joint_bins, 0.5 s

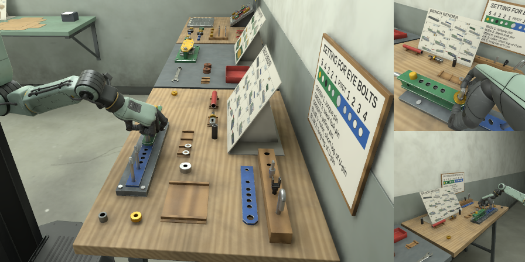R joints 11 -6 115 26 -75 -5, 523 44 78, -1 37 -93, 100 4 1, 29, tips 22 22 129, 22 88 131, 8 53 87, -13 49 78. Torso joints 760. Base. Camera 793 -877 626, -9 86 -50, 99 10 -1

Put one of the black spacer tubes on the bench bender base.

127 130 135 127 120 133 60 128 128 128 128 128 128 128 128 128 128 128 129 128 128 128 128
